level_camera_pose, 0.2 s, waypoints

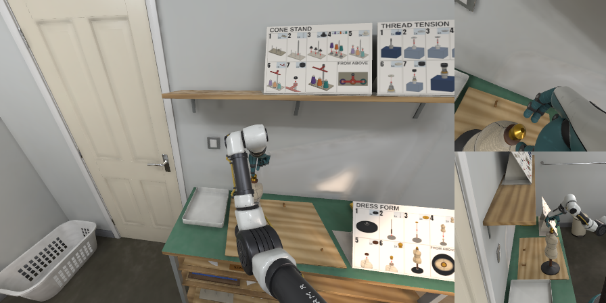R 119 368 556, 1 100 0, 40 -1 92, 37, tips 15 21 124, 24 73 125, 7 73 125, -10 40 66, -21 40 59. Base. Camera 789, 0 44 90, 100 0 0
R530592389501600500540499592037t500500500i500500500m500500500r500500500l500500500 B500500500

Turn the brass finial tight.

R531585379499599514540488591040t499498500m500501500l500499500
